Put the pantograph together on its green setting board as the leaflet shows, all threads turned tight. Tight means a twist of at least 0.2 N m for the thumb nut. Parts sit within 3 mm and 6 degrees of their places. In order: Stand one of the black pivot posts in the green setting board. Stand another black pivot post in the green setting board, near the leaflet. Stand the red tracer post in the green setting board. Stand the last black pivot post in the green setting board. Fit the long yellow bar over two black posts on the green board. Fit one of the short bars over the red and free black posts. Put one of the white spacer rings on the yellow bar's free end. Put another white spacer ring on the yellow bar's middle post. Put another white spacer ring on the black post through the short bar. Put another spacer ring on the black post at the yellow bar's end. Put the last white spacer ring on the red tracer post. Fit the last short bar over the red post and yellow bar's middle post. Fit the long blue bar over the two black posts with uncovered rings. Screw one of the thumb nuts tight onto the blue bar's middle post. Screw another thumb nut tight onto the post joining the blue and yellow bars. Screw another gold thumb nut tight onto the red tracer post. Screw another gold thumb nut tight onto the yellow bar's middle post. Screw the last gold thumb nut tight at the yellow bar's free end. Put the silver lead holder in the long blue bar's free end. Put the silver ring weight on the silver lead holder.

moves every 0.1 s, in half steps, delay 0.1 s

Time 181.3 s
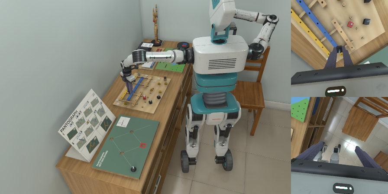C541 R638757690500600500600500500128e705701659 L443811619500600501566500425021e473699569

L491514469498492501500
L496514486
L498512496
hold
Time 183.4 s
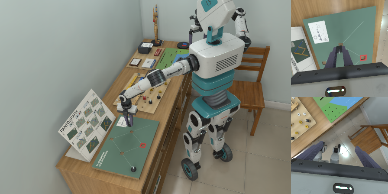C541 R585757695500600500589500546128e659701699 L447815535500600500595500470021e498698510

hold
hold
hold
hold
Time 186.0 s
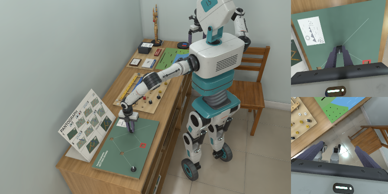C541 R585757695500600500589500546128e659701699 L447829535500600500595500470021e491704513

L500510500
L500508500
L500506500
hold
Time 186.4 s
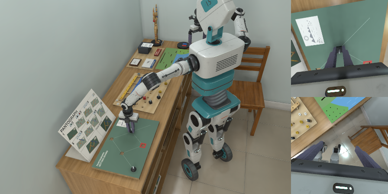C541 R585757695500600500589500546128e659701699 L447831535500600500595500470021e490705514

L500500500
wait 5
L500500500500500500515
hold
hold
hold
hold
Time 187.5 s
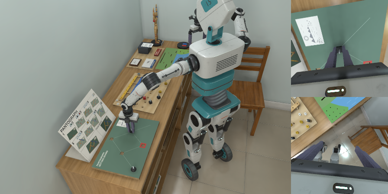C541 R585757695500600500589500546128e659701699 L447831535500600500595500470032e490705514

hold
hold
L500490500
L500478500
L500464500
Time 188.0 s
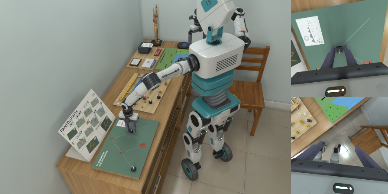C541 R585757695500600500589500546128e659701699 L447830535500600500595500470036e491705514

L501452502
L504446509500498500500
L513448521499494498500
L526464541499488498500
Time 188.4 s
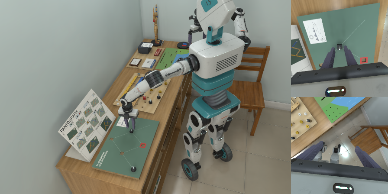C541 R585757695500600500589500546128e659701699 L448820536500600500596500471036e495699511

L536480561500482500500
L547492580500474500500e492488512
L555498596502470499500e483498516
L561500605502468499500e475504519
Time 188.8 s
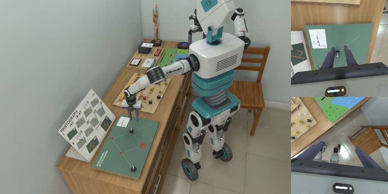C541 R585757695500600500589500546128e659701699 L455814548500600500599500484036e496694513

L564500606500466500500e468516522
L564500606500466500500e462532523
L562502606502466499500
L562502606502464499500
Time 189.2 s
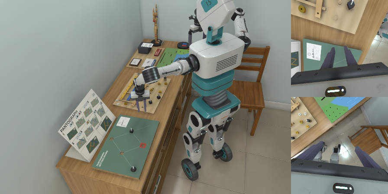C541 R585757695500600500589500546128e659701699 L471814574500600500599500512036e486701520

L564500606499464498500
L562500606500466500500
L561500605502466499500
L560500603502468499500
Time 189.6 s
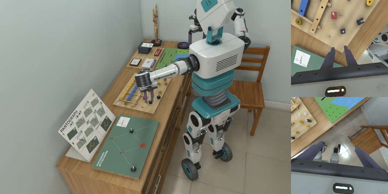C541 R585757695500600500589500546128e659701699 L485814598500600500593500537036e474719532

L558500597500468500500
L550504583500472500500
L539506566502480499500
L526510541502488499500
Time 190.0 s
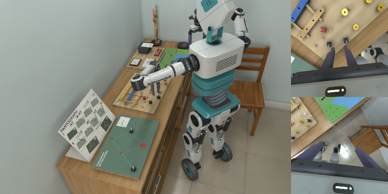C541 R585757695500600500589500546128e659701699 L496815616500600500583500555036e469734547

L513514521500492500500
L506514508
L501510502
L500506500
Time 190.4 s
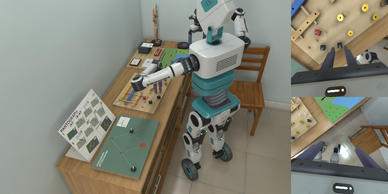C541 R585757695500600500589500546128e659701699 L499817622500600500579500561036e468740555

hold
hold
L502512499
L502526499
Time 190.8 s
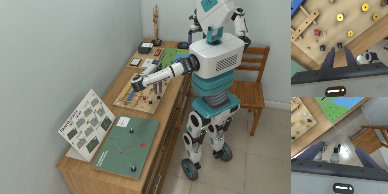C541 R585757695500600500589500546128e659701699 L499818622500600500579500561036e468741555

L503538501501502502500e500508506
L502544499
L501538502
L500530500
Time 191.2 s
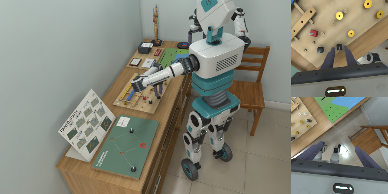C541 R585757695500600500589500546128e659701699 L500826622499600500580500560036e469743556

L500518500
L500510500
hold
hold
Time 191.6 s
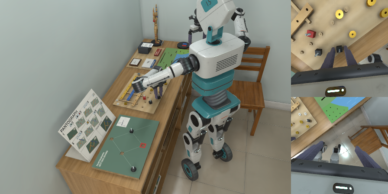C541 R585757695500600500589500546128e659701699 L500830622500600500580500560036e469745556

L500500500500500500480
hold
hold
hold
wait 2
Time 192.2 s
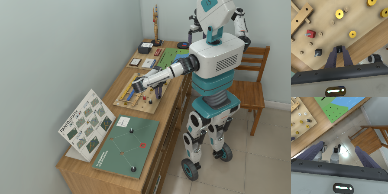C541 R585757695500600500589500546128e659701699 L500830622500600500580500560021e469745556

hold
L500500500500500500493
L500500500500500500504
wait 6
L500490500
L499476498
L493458494
L485444485500496500500
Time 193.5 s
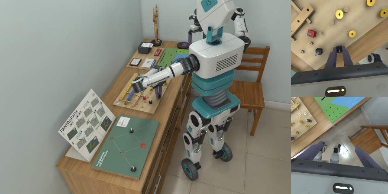C541 R585757695500600500589500546128e659701699 L500828622500600500580500560021e469744556

L472440464499494498500
L455442445499490498500
L437454427499486498500
L424470412500486500500
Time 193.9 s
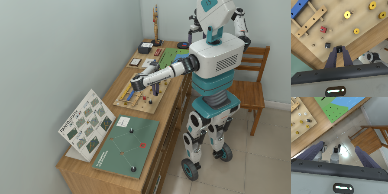C541 R585757695500600500589500546128e659701699 L493815615500600501577500564021e469732545

L420486408500484500500
L419496404498482501500
L416500403498482501500e548432443
L416500403500484500500e546448455
